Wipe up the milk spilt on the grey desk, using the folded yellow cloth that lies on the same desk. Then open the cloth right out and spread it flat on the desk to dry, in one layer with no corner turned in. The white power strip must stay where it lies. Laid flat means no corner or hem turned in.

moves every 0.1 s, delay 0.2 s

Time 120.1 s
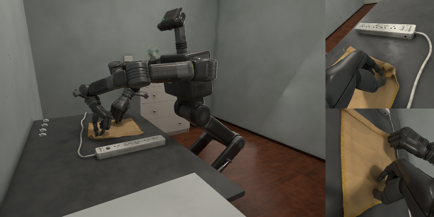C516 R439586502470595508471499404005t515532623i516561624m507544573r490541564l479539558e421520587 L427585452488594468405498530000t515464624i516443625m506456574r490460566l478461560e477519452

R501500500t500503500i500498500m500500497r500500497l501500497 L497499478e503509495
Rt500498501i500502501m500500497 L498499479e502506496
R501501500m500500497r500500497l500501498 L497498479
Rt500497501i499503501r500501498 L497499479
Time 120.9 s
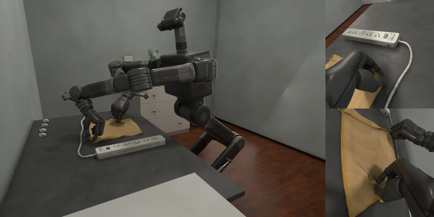C516 R439586502470595508471499404000t515538622i516555624m507544567r490541560l479540554e421520587 L423585435488594468405498530000t515464624i516443625m506456574r490460566l478461560e478522449

Rm500500503l500500502 L501484485
Rt500498501r500499502 L504476493500499500500
Rm500500502l501499502 L511476505503496500500e506480485
Rr500499501 L519483515506493500500e508479482
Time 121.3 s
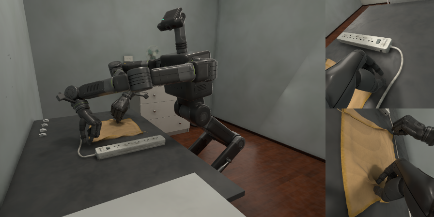C516 R439586502470595508471499404000t515536624i516557625m507544571r491541563l478540557e421520587 L423580429488594468405498530000t515464624i516443625m506456574r490460566l478461560e479519446

Rl500500501 L526491524509489500500e511480479
Rm499500501r499500501 L530496530512487499500e513482480
L533500532513486499500e513487479
L533500533513485499500e516493477
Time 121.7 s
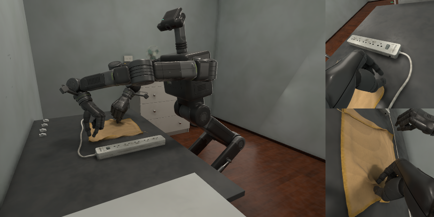C516 R439586502470595508471499404000t515536624i516557625m507544572r491540564l479539558e421520587 L430576436491597475402496519000t515464624i516443625m506456574r490460566l478461560e483511438

L533501533513485499500e517499477
L532501534514486499500e518496478
R500500500m500500501 L533500534514486499500e518495479
L533501534513485499500
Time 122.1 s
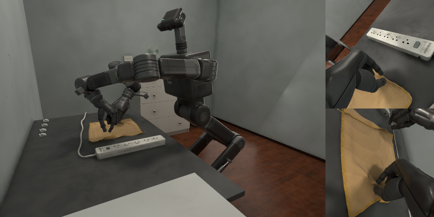C516 R439586502470595508471499404000t515536624i516557625m506544573r490540564l478539558e421520587 L443576449496599491400496499000t515464624i516443625m506456574r490460566l478461560e489508429

Rr500500501 L533501534513485499500
R501501501i500501500 L532502533513486499500
L527501527511488499500
L520500520509491500500
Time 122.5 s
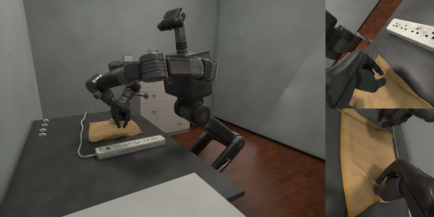C516 R439586502470595508471499404000t515536624i516558625m506544573r490540565l478539558e421520587 L456577463497600507402499480000t515464624i516443625m506456574r490460566l478461560e497509420

L511500512505495500500
hold
hold
L501499500501500500500
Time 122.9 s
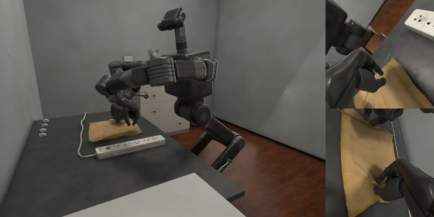C516 R439586502470595508471499404000t515536624i516558625m506544574r490540565l478539558e421520587 L463577470496599516405501470000t515464624i516443625m506456574r490460566l478461560e501511416

L501499500
hold
L501501501499499499500t500505500i499494500
L502505503497496498500t500508500i499492500
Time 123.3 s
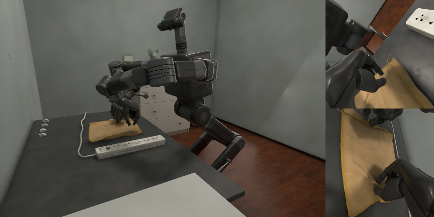C516 R439586502470595508471499404000t515536624i516558625m506544574r490540565l478539558e421520587 L463577470496598517405502469000t515464624i516443625m506456574r490460566l478461560e501511416

L504510504494493497500
L505514506492491495500
L507515504491491495500
L509514500492491495500
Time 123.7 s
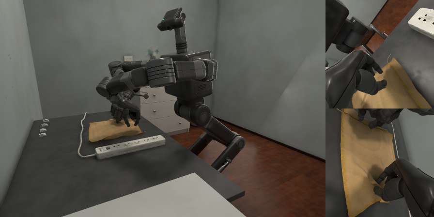C516 R439586502470595508471499404000t515536624i516558625m506544574r490540565l478539558e421520587 L464580470498599512407503463010t515471624i515436625m506456574r490460566l478461560e499512418

L511508493494494497500
L511504487
L512500483
L513499481
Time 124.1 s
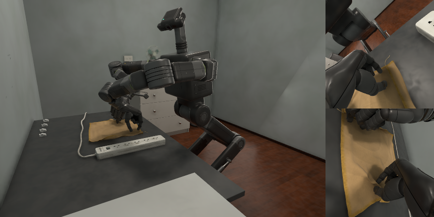C516 R439586502470595508471499404000t515536624i516558625m506544574r490540565l478539558e421520587 L468585469503600502411504454011t515472624i515435625m506456574r490460566l478461560e500513417

L513499481t501500500e515495489
L512499481
L512499481
L512499481
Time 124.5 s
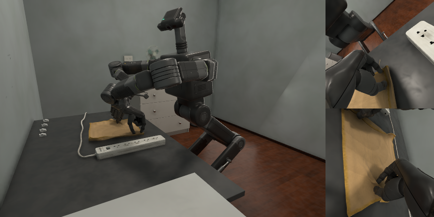C516 R439586502470595508471499404000t515536624i516558625m506544574r490540565l478539558e421520587 L473585461503600502411504454011t514472624i515435625m506456574r490460566l478461560e506512412

L512499481
L512499482
L510494483t501500500
L506484487
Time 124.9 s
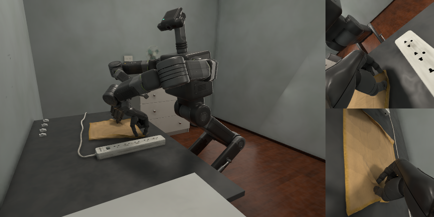C516 R439586502470595508471499404000t515536624i516558625m506544574r490540565l478539558e421520587 L476585454503600502411504454011t514472624i515435625m506456574r490460566l478461560e513511408

L496478494500501500500
L482479504501503500500
L469486514501506500500
L459494521502508501500
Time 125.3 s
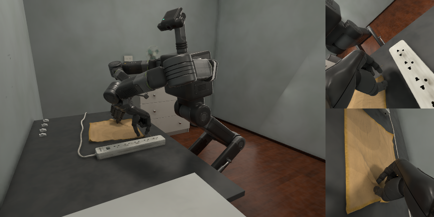C516 R439586502470595508471499404000t514536624i516558625m506544574r490540565l478539558e421520587 L477579449503600502411504454011t515472624i515435625m506456574r490460566l478461560e514508408

R500501501 L455500525502509501500
L453502526502509501500
L461506522502507501500
L476512513501504501500e478507522
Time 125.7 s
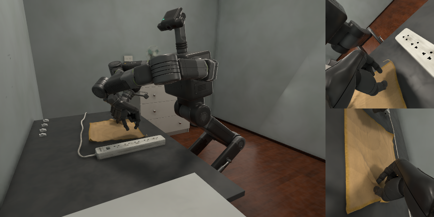C516 R439586502470595508471499404000t514536624i516558625m506544574r490540565l478539558e421520587 L458578459503600505406505466011t515472624i515435625m506456574r490460566l478461560e497510420

L491516502
L498516496
L502513491500500501500
L506506485
